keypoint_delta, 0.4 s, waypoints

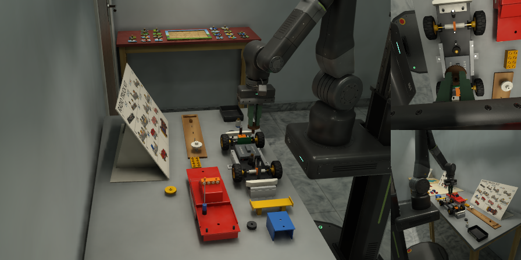R 190 599 1187, 0 100 -1, -99 0 -13, 11. Base. Camera 776, 0 47 88, 100 0 0

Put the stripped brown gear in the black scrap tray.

R488516643495499503504499504 B500500500
